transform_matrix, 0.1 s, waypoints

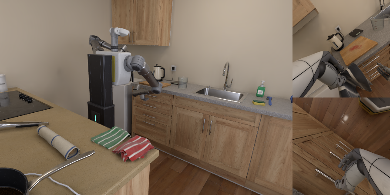R 645 56 806, 99 0 -13, -13 0 -99, 38, tips 14 24 134, 25 78 135, 6 78 135, -11 79 131. L 554 268 1163, 0 0 -100, -100 0 0, 0, tips 17 -42 133, 25 -57 135, 6 -57 135, -11 -52 132. Base. Camera -1025 -1183 1400, 77 58 -28, 61 -79 4
right matrix: -0.004 -0.126 0.992 0.645 -1.000 -0.001 -0.004 0.056 0.001 -0.992 -0.126 0.806; gripper: 0.038; thumb: 0.014 0.024 0.134; index: 0.025 0.078 0.135; middle: 0.006 0.078 0.135; ring: -0.011 0.079 0.131
left matrix: -0.002 -1.000 -0.001 0.554 -1.000 0.002 -0.003 0.268 0.003 0.001 -1.000 1.163; gripper: 0.000; thumb: 0.017 -0.042 0.133; index: 0.025 -0.057 0.135; middle: 0.006 -0.057 0.135; ring: -0.011 -0.052 0.132
base: 0.000 0.000 0.000

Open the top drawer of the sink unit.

right matrix: 0.003 -0.116 0.993 0.693 -1.000 0.002 0.003 0.060 -0.002 -0.993 -0.116 0.801; thumb: 0.014 0.023 0.135
left matrix: 0.002 -1.000 0.001 0.554 -1.000 -0.002 -0.002 0.268 0.002 -0.001 -1.000 1.164; thumb: 0.018 -0.053 0.129; index: 0.023 -0.051 0.133; middle: 0.006 -0.054 0.133; ring: -0.011 -0.053 0.132
